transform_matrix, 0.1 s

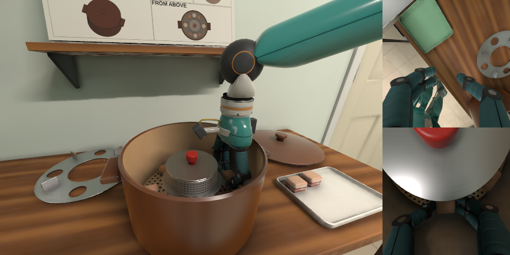R 448 -173 45, 0 0 -100, 100 0 0, 31, tips 0 -25 145, 12 23 146, -12 23 147. L 391 322 206, 1 -1 -100, 80 -60 1, 39, tips 0 29 146, 12 -28 146, -12 -28 146. Base. Head -14 22. Camera 198 -23 275, 90 -23 -37, -24 -97 0
right matrix: -0.004 1.000 -0.001 0.448 1.000 0.004 -0.002 -0.173 -0.002 -0.001 -1.000 0.045; gripper: 0.031; thumb: 0.000 -0.025 0.145; index: 0.012 0.023 0.146; middle: -0.012 0.023 0.147
left matrix: 0.599 0.801 0.012 0.391 0.801 -0.599 -0.007 0.322 0.002 0.013 -1.000 0.206; gripper: 0.039; thumb: 0.000 0.029 0.146; index: 0.012 -0.028 0.146; middle: -0.012 -0.028 0.146
base: 0.000 0.000 0.000
head: -0.246 0.383

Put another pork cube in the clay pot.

right matrix: -0.003 1.000 0.001 0.448 1.000 0.003 -0.001 -0.173 -0.001 0.001 -1.000 0.039; gripper: 0.016; thumb: 0.000 -0.019 0.144; index: 0.012 0.019 0.145; middle: -0.012 0.017 0.145
left matrix: 0.599 0.801 0.012 0.391 0.801 -0.599 -0.007 0.322 0.002 0.014 -1.000 0.206; gripper: 0.040
head: -0.244 0.383
